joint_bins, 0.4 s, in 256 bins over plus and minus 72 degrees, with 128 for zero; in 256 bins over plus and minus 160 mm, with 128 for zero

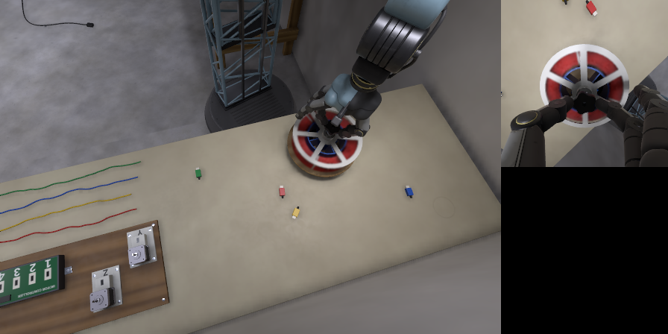R joints -6 56 -21 116 -117 -19 -87, 604 -112 147, 1 0 -100, -94 -35 0, 37, tips 0 -31 176, 30 94 176, 0 29 178, -30 94 176. Torso joints 817. Base. Camera 774 -499 726, -29 20 -94, 51 86 2

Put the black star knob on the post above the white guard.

127 130 128 127 128 128 128 38 128 128 128 128 128 128 128 128 128 128 128 128 128 128 128 128
